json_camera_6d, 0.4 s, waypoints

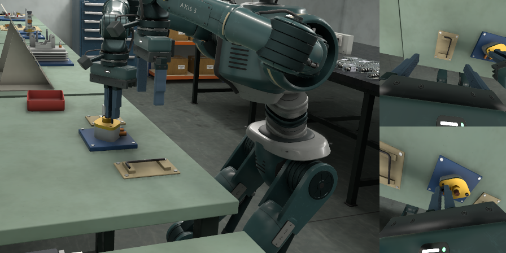R -191 -33 1219, -7 95 29, -86 -20 46, 9. L -84 -72 1040, -7 96 29, -37 -29 88, 110. Base. Camera 417, 7 -96 -29
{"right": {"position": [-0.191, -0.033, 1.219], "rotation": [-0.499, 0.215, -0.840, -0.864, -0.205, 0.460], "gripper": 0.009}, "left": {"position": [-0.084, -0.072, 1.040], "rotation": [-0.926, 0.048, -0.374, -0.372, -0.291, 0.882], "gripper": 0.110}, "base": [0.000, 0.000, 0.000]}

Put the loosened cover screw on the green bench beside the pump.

{"right": {"position": [-0.145, -0.038, 1.234], "rotation": [-0.937, 0.034, -0.348, -0.341, -0.300, 0.891], "gripper": 0.000}, "left": {"position": [-0.084, -0.072, 1.040], "rotation": [-0.926, 0.048, -0.374, -0.372, -0.291, 0.882], "gripper": 0.110}, "base": [0.000, 0.000, 0.000]}
